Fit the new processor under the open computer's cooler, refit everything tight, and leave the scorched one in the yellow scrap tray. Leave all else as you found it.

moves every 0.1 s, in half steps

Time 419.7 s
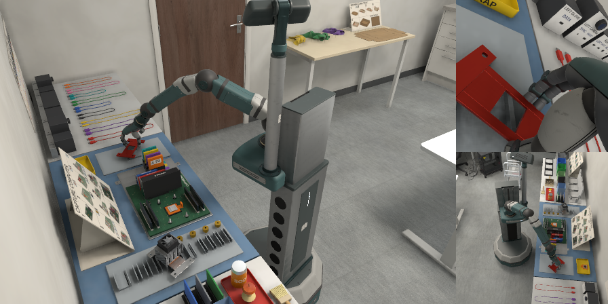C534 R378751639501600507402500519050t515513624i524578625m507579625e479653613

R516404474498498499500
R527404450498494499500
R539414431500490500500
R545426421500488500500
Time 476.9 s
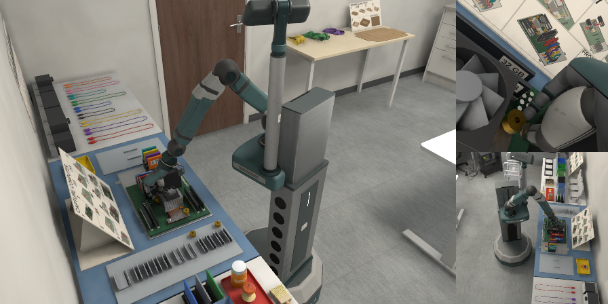C534 R425751538500600500407500463002t511536623i516560625m507544573e500628572

Rt506490503i499504501
R499498502t503496501i500499500
Rt500502499i500497499
Rt499504499
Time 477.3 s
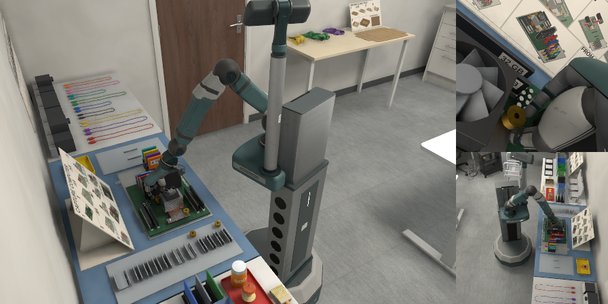C534 R426751538500600500407500464010t516528625i515563626m507544574e500628572

R501500492500498500500
R501498481500496500500
R500498470500494500500t500502500
R504498465499494502500
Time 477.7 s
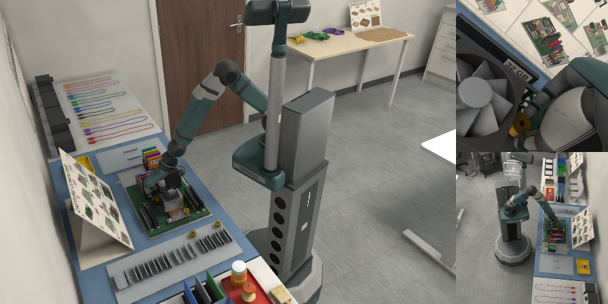C534 R426751535501600500408501461014t508525625i515562626m507544574e500628571

R512500473t507507499
R522500491500498500500t509511498
R517500513500502500500t508513497
R507498528500504500500t504509498
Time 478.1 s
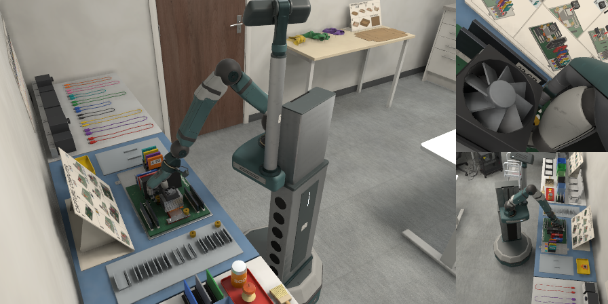C534 R429750534500600500408500460006t518533624i515565626m507544574e502627570

R498500533500506500500
R496502539500508500500t499502500
R489502530i501492498
R479500511t497501500i501491498
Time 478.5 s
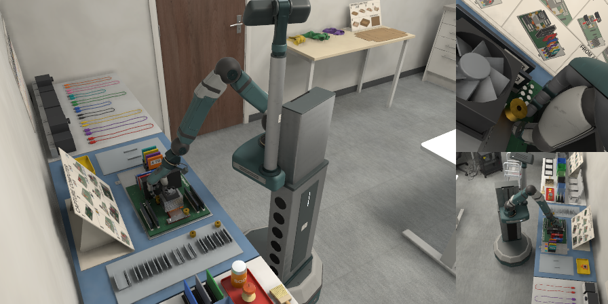C534 R427750540500600500407500464003t518536624i515562625m507544574e502626572

R480500486t497497500i500497499
R492502471500496500500t498496501i500501500
R503500465500494500500t500498500
R505500463500492500500
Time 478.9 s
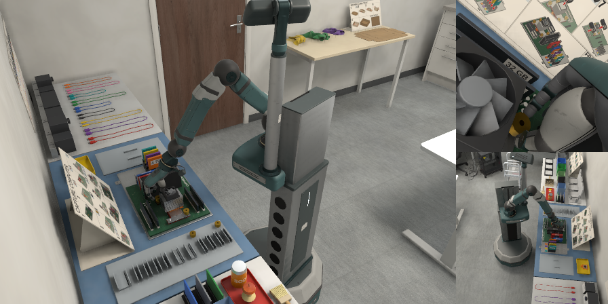C534 R426751535500600500408500461013t508525625i516562625m507544574e500628571

R512500474t507504500
R520498493t510509499
R519498511t508512499
R509500527500504500500t505509498
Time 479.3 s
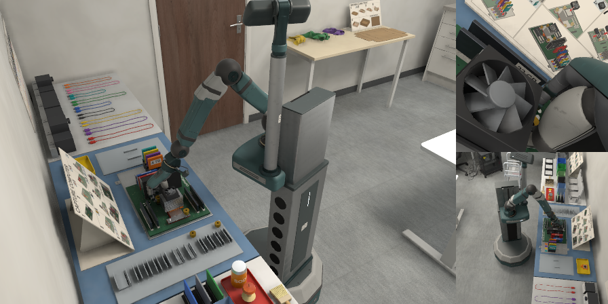C534 R429750534500600500408500460007t518532624i516565626m507544574e502627570

R500502534500508500500t499502500
R496504539500508500500t497498500
R487502529501506498500t495498500i500493499
R478500509i500492499
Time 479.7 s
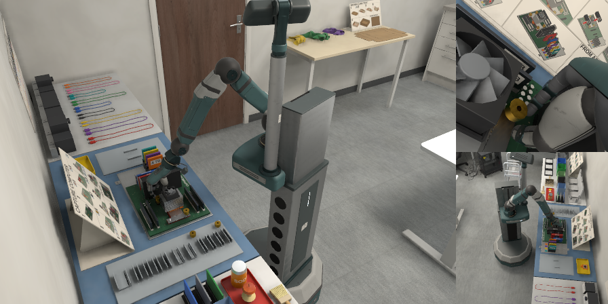C534 R427751540500600500407500464007t515532624i515563625m507544574e502627572

R480500486500500500500
R492500471500496500500i500499500
R504500467500492500500i500501500
R507500464500492500500t504502500i500502500
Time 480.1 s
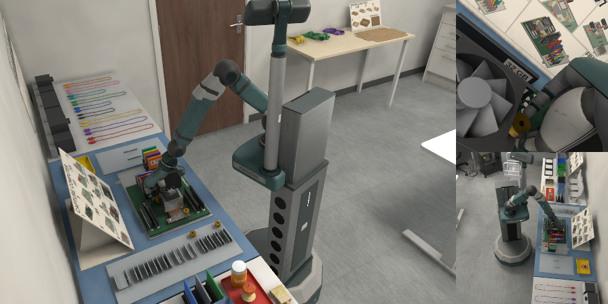C534 R426751535501600500408501461013t508525625i515561625m507544574e500628571

R514500473499494502500t508506500
R520500493t510510499
R517500513500502500500t508512498
R507498528500506500500t505509498
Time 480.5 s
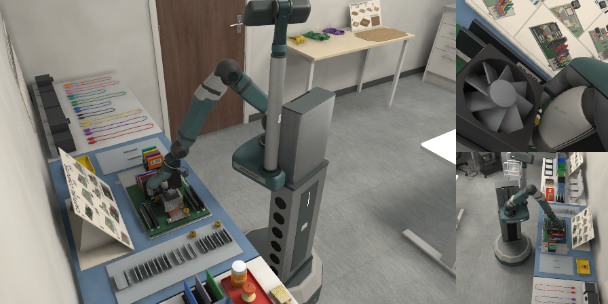C534 R429751534500600500408500460007t518533624i516564626m507544574e502627570

R500500534500508500500t500502500
R496502539500508500500t497500500
R498502533t495499501i500493499
R499502519t497499500i500492498
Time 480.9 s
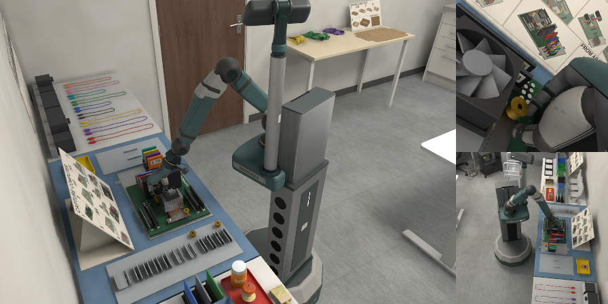C534 R429751540500600500407500464006t516533624i515563626m507544574e502626572

Rt498498500i500495499
R500500500t499499500i500499500
Ri500501500
R491498496
R478498490i500501500
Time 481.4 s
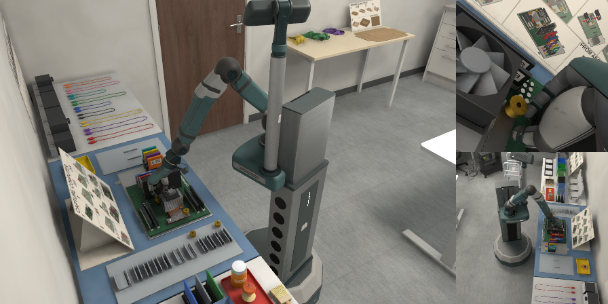C534 R428751540500600500407500464006t515531624i516561625m507544574e501627573

R479498481
R493500472500496500500
R504500467500494500500
R505500463500492500500t504502500
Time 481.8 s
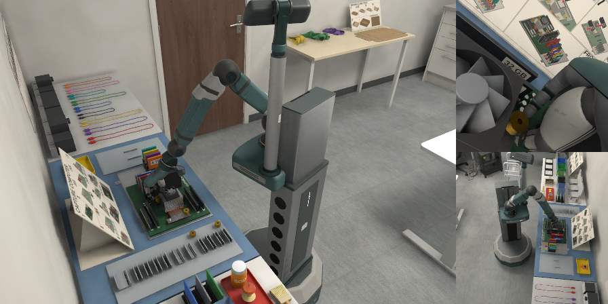C534 R426751537500600500407500462010t510528625i516562625m507544574e500628571

R512500473t508505499
R522498491t510510499
R518500513499502502500t508513498
R507498528499504502500t505509498
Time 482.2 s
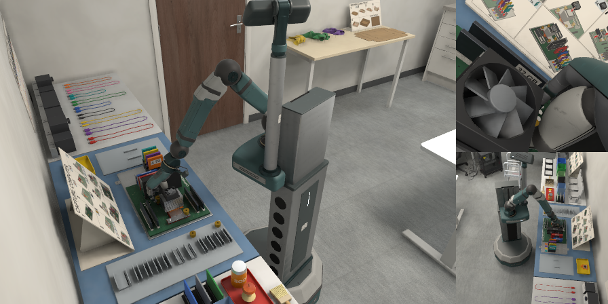C534 R429750534500600500408500460007t517532624i516563625m507544574e502627570

R498502533500506500500t499501500
R496502539501508498500
R489502530t494499500i500493499
R479500509t497499500i500492499
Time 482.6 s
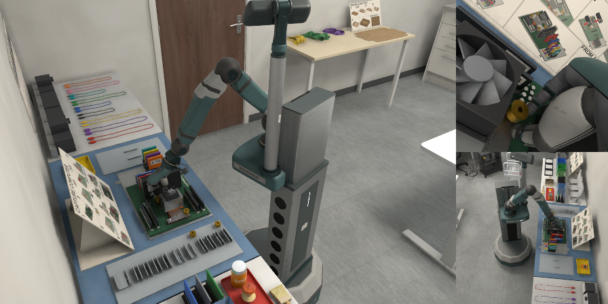C534 R428751540500600500407500464007t516533624i515564626m507544574e502627572

R480500486i500496499
R491500473500496500500i500500499
R502500467500494500500i500501500
R508500462499492502500t504502500
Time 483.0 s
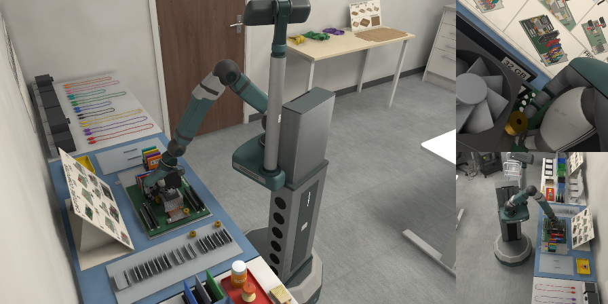C534 R426751536501600500408501462011t509527625i516561625m507544574e500628571

R514500473t508505500i500501501
R520500493t511510499
R517500513500502500500t508512498
R507500526500504500500t505509498
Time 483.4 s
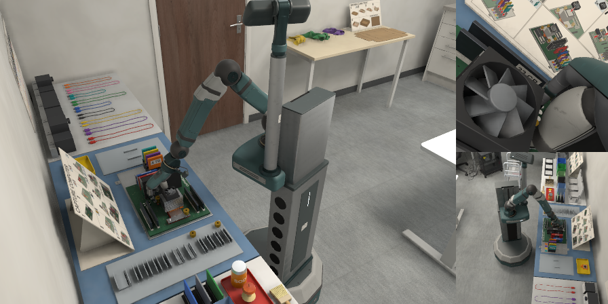C534 R429751534500600500408500460007t518531624i516563626m507544574e502627570

R500500534500506500500t499502500
R496502539500508500500t497499500
R488502532501506498500t495499500i500493498
R479500509t497498500i500492498
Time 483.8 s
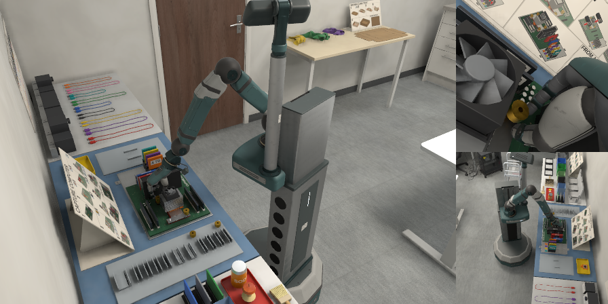C534 R428751540500600500407500464006t516533624i515564626m507544574e502627572

R480500486
R492500471500496500500i500500501
R502500467499492502500i500501500
R505500463499492502500t504502500
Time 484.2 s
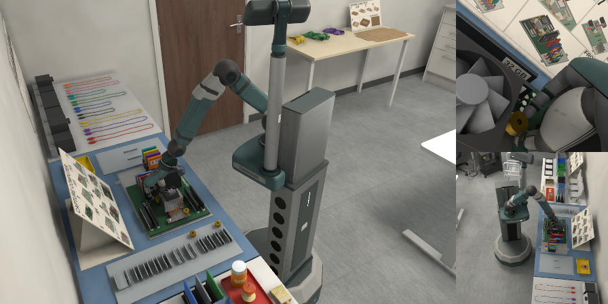C534 R426751536500600500408500462012t509526625i515561626m507544574e500628571

R512500474t508506500i500501500
R522500493t510511499
R518500513t508513498
R507498526500504500500t504510498
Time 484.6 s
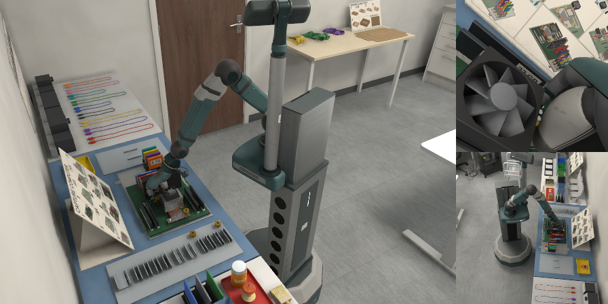C534 R429751534500600500408500460007t517532624i515563626m507544574e502627570

R498500533500506500500t499501500
R496502539501508498500t497499500i500496499
R489502530501506498500t495499500i500493498
R479500509t497499500i500492498
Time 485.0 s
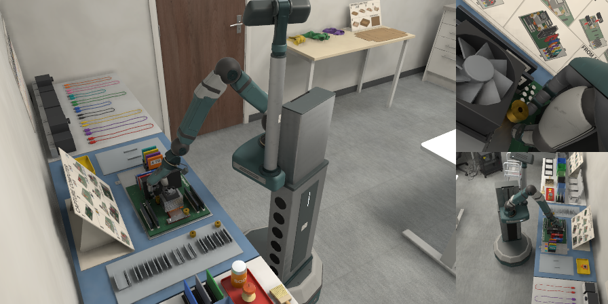C534 R428751539500600500407500463007t517533624i515567626m507544574e501627572

R480500486500500500500
R491500473500496500500i500500501
R502500467500492500500t501499500
R505500463499492502500
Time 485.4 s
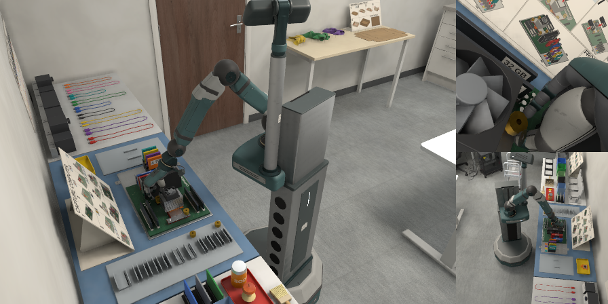C534 R426751536501600500408501462011t509527625i515562626m507544574e500628571

R512500473t508505500i500501500
R522500493t510511499
R518500513t508513498
R507498526500504500500t505510498
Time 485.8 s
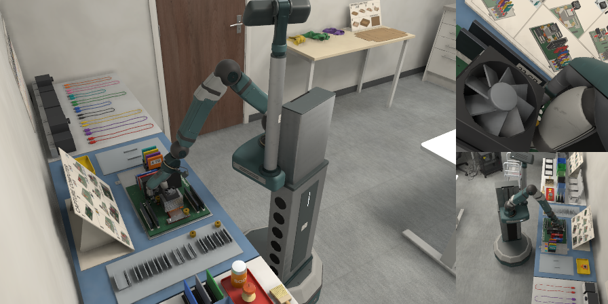C534 R429751534500600500408500460007t517532624i515563626m507544574e502627570

R498500533500506500500t500502500
R496502539501508498500t497499500i500496498
R489502530501506498500t495499500i500493498
R478500509t496499500i500492498
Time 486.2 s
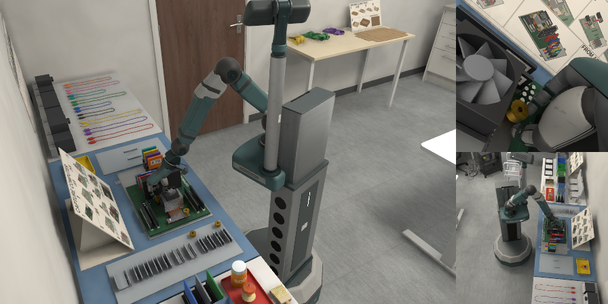C534 R428751540500600500407500464006t517533624i515564625m507544574e501627572

R480500486500500500500t498499500
R492500471500496500500t499499500i500500501
R504500467500492500500
R507500464499492502500t505501500
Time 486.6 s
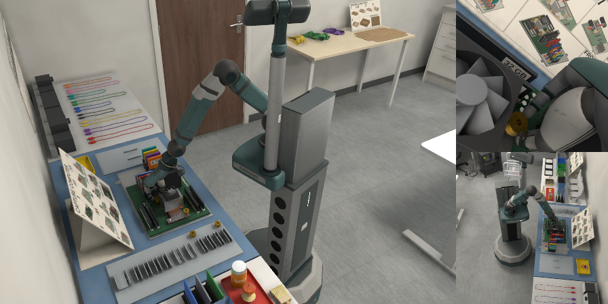C534 R426751536501600500408501462010t508528624i515562626m507544574e500628571

R514500473t509504500i500501500
R522500491t513509500
R517498511500502500500t513512499
R507498526500504500500t506508499
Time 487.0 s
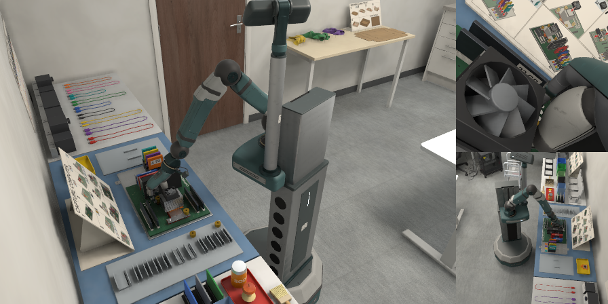C534 R429751534500600500408500460007t518531625i515563626m507544574e502627570

R499500536500506500500t499501500
R496502539500508500500t496498500i500496499
R489502530501506498500t494498500i500492498
R478500509i501492498
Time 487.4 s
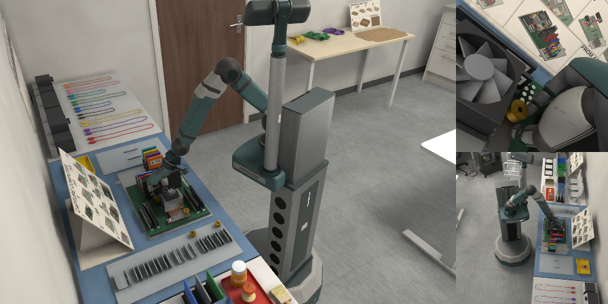C534 R428751539500600500407500464008t517532624i515566626m507544574e502627572

R480500486500498500500t499499500i500496499
R492500471500496500500i500501500
R503500465500494500500
R507500464500492500500t504502500
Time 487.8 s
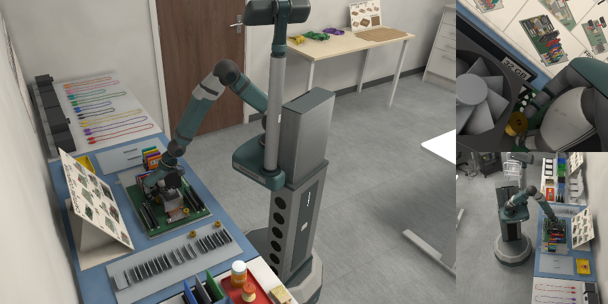C534 R426751536500600500408500462010t507527624i516561625m507544574e500628571

R514502473t509505500
R522502491t514509500
R520502510497502501500t517512499
R507502526499506502500t509510498
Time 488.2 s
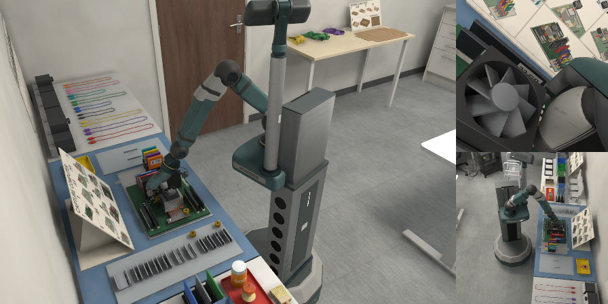C534 R429751534500600500408500460007t517531625i516562625m507544574e502627570

R496502522t501502499
R490502509501502498500t496498501
R490500505t493498500i499494499
Rt493500500i500494499
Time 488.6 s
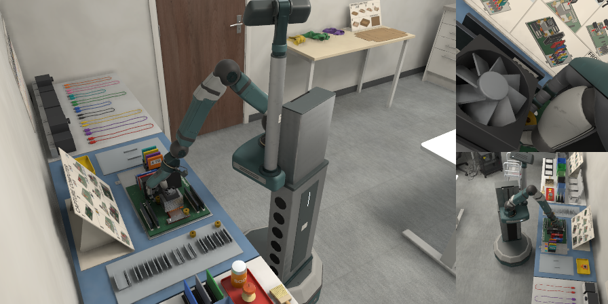C534 R428751536500600500408500461010t518530625i515565626m507544574e501628570

hold
Rt496503499i500496499
R500500500t497504499
Rt500510498i501493498m500500499
Rt502515496i502488496m500500497
Rt503519494i503484495
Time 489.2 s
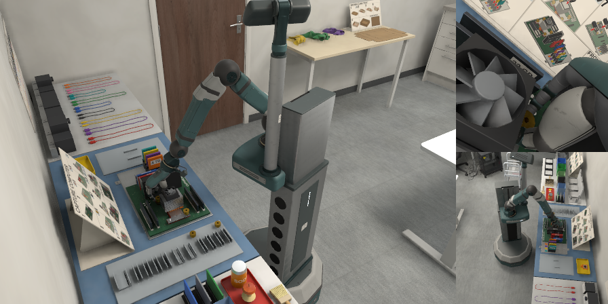C534 R428751536500600500408500462009t515529625i515562625m507544572e501628571

Rm500500497
Rt501518495m500500497
Rm500500497
Rm500500497
hold
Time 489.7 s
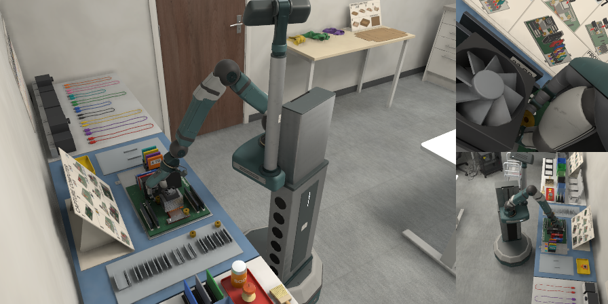C534 R428751536500600500408500462009t516530625i516562625m507544569e501628571

Rm500500497
hold
Rm500500497
hold
Rm500501498
hold
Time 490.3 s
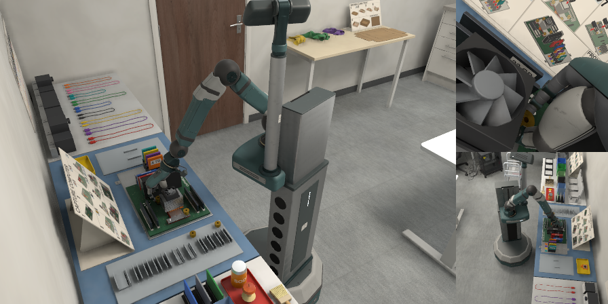C534 R428751536500600500408500462009t516530625i516562625m507545563e501628571

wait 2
Rt501513496i502488496m500500501
Rt500499500i500501500m500500502
Rt499495500i500505500m500500503
Rt495497500i504504500
Rt489500500i510500500m500500502
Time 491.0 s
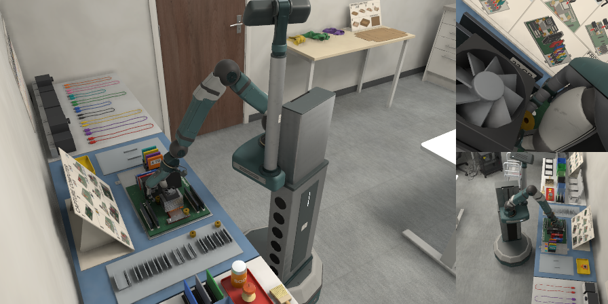C534 R428751536500600500408500462015t513526625i518566625m507545566e501628571

Rt486505500i513495500m500500502
Rt488507500i511493500
Rt497509500i504492499m500500502
Rt507513499i496488497
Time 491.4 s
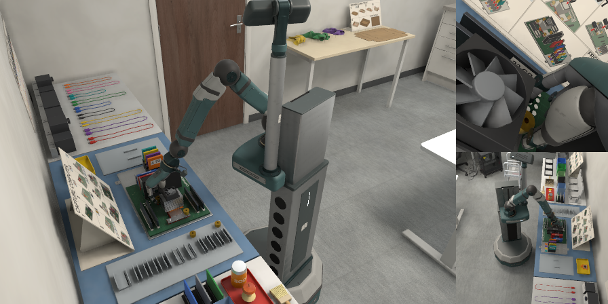C534 R428751536500600500408500462003t501533625i530558625m507545568e501628571

Rt513516498i492484495
Rt515510499i493487496m500500501
Ri493488496
Rt514510498i493488495
Rt514512497i493487494
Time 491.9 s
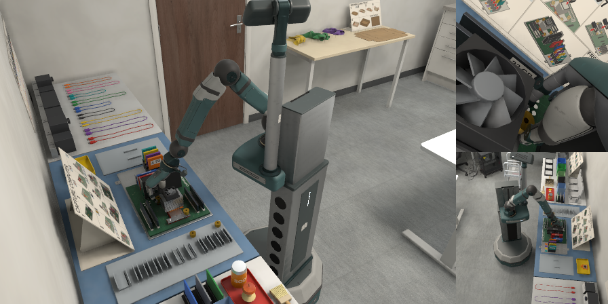C534 R428751536500600500408500462002t504534625i527558626m507545570e501628571

R500500500t515513496i494487494
Rt516514495i494487493
Ri494487494
Rt516516495i495486494m500500501
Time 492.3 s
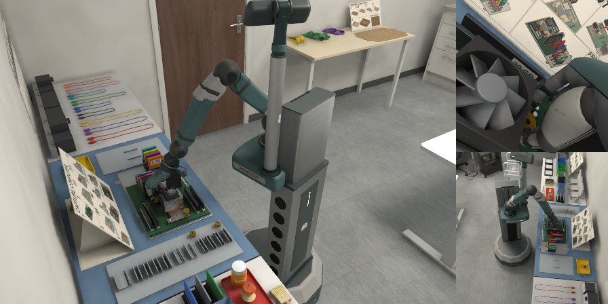C534 R428752535500600500408500461006t506531625i521560625m507545570e501628570

hold
Rt510517495i500485495
Rt509509498i500493498
Rt509499500i499503500
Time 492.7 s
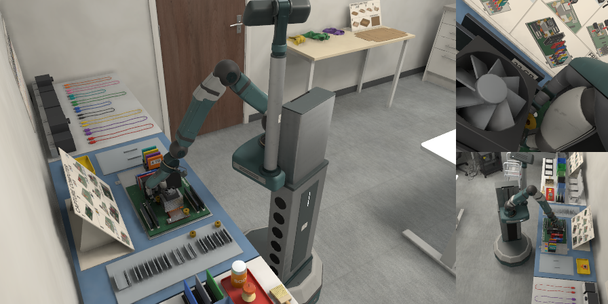C534 R428752535500600500408500461008t508530625i516561625m507545570e501628570

Rt509495500i498506500
hold
Rt502498500i500503500
hold
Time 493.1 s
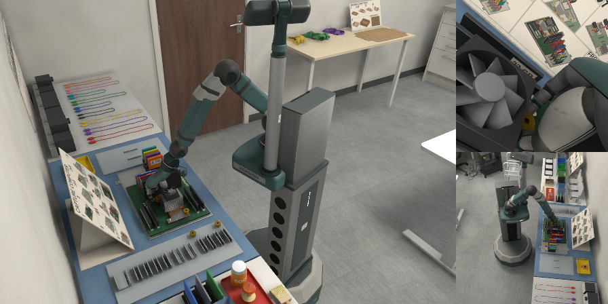C534 R428751536500600500408500462016t516525625i515567625m507545571e501628571

Rt499500500
hold
Ri500501500m500499503
Rt499501500m499498504
Rt499498500i499503500
R500490500t499496500i499505500
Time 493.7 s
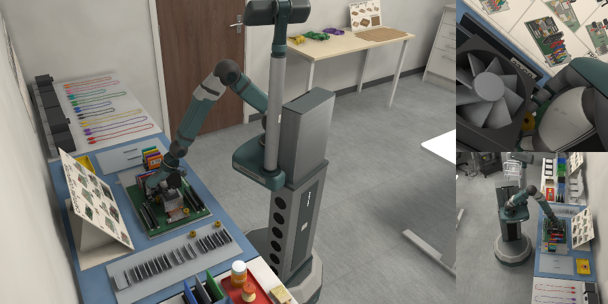C534 R428751536500600500408500462017t515525625i515569625m506543574e501628571

R500476500
R502450501i500503500
R502430501
R503408497
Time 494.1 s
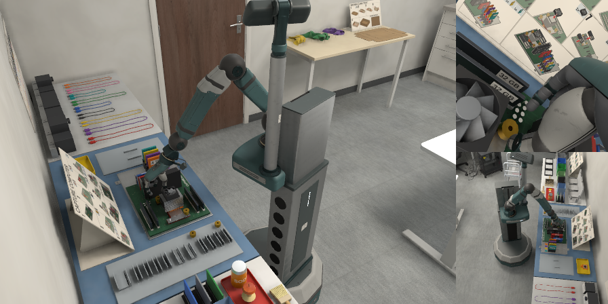C534 R428740536500600500408500462022t515521625i515573626m506543574e506623573

R510398491500496500500
R532422465500490500500
R560458437500482500500
R576490417501478498500
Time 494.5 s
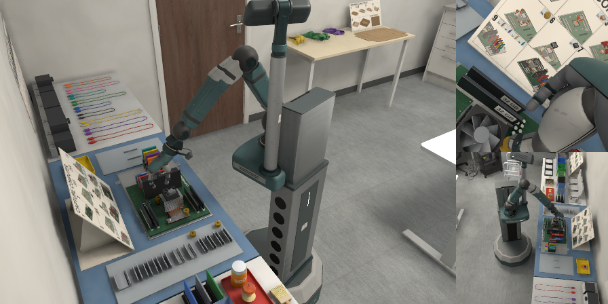C534 R436727527500600500411500454022t515521625i515573626m506543574e518616575

R580504413501476498500
R580518413500476500500
R578534412500476500500
R575546413500476500500
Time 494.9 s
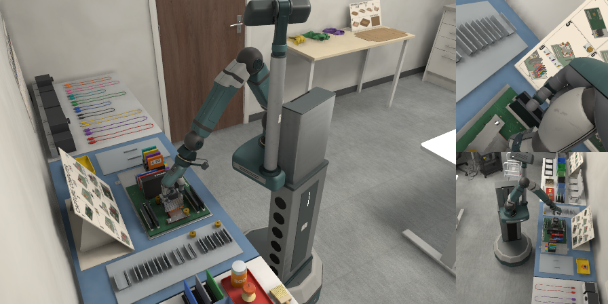C534 R451731510500600500421500439022t515521625i515573626m506543574e521616570

R573552414500476500500
R572556416498478499500
R569558419498478499500
R553560439498484499500
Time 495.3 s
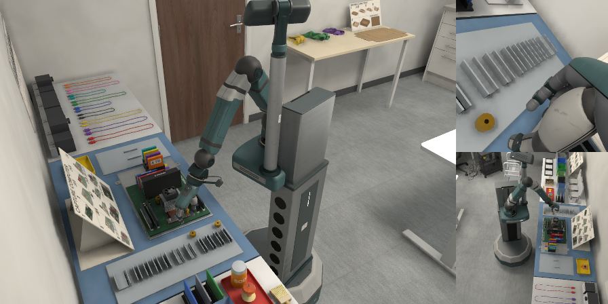C534 R464742494500600500432500427022t515521625i515573626m506543574e520620559

R533560463498490499500
R515542482
R507520492
hold
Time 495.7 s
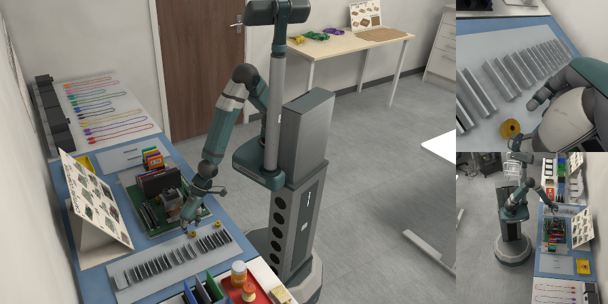C534 R467750491500600500433500425022t515521625i515573626m506543574e517625553

R502500501500500500500
R500500500
R500514500
R504532501
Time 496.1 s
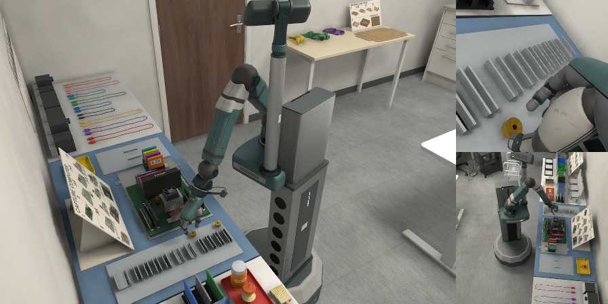C534 R467752491500600500433500425022t515521625i515573626m506543574e517625553

R503538503
R501532503
R500518500
R500508500
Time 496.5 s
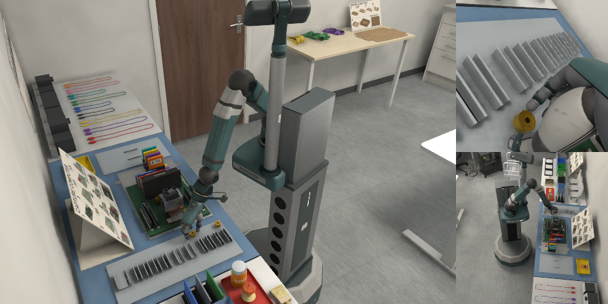C534 R468757491500600500433500425022t515521625i515573626m506543574e514629550

hold
hold
Rt500506500i500496500
Rt500507500i500494500
Rt500507500
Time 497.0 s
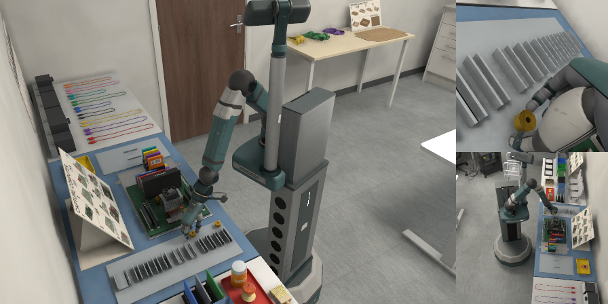C534 R468757491500600500433500425016t515525625i515570626m506543574e514629549

Rt500506500i500494500
Rt500505500i500494500
Rt500505500i500494500
Rt500503499i500497499
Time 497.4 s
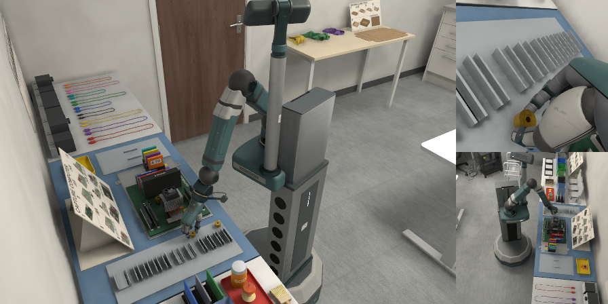C534 R468757491500600500433500425009t515530625i515565626m506543574e514629549

Rt501507498i501494498m500500498
Rt501508497i501493497m500500497
Rt501509498i501492498
Rm500500497
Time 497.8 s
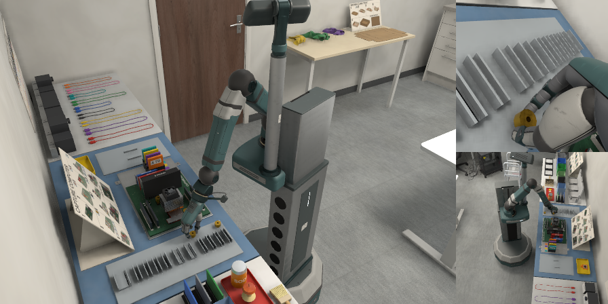C534 R468757492500600500433500425008t515531625i515565625m506543572e514629549

Rm500500497
hold
R500498500m500500497
R500488500
